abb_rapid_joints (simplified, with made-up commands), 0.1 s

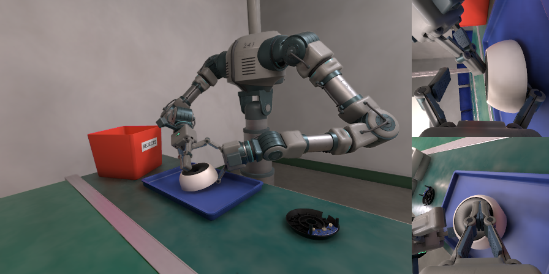R joints 49 16 -73 100 -148 45 60, 477 155 65, 40 71 -57, 48 -70 -53, 0. L joints -10 41 -16 119 -113 15 -125, 449 172 65, 76 -62 -21, -16 14 -98, 96. Torso joints 322. Camera 768 681 264, -56 -80 -19, -81 58 -6
T_ROB_R: MoveAbsJ [49.0,16.2,-73.1,100.1,-148.0,44.6,60.2], v10, fine, tool0;
T_ROB_R: g_MoveTo 0.0;
T_ROB_L: MoveAbsJ [-9.7,40.9,-16.3,119.4,-113.3,15.5,-124.9], v10, fine, tool0;
T_ROB_L: g_MoveTo 95.7;
Set_torso [322.0];

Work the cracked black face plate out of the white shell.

T_ROB_R: MoveAbsJ [49.3,16.5,-73.2,99.1,-146.9,44.2,59.5], v60, fine, tool0;
T_ROB_L: MoveAbsJ [-9.5,41.0,-16.4,119.3,-113.1,15.4,-124.9], v10, fine, tool0;
T_ROB_L: g_MoveTo 95.5;
